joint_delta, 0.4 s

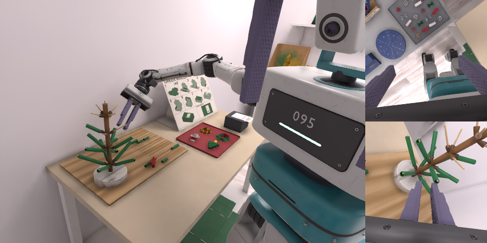R joints 82 100 -100 74 -23 68 38, 409 -539 176, 57 62 -55, 78 -18 60, 18. L joints 158 22 -118 82 150 -104 52, 353 121 502, 0 0 -100, 0 -100 0, 128. Torso joints 375. Base. Camera 544 249 581, -41 -80 -43, -91 42 8

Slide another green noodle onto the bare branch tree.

R543571430608440452039500 L501499501496500497499500 T498 B500500500
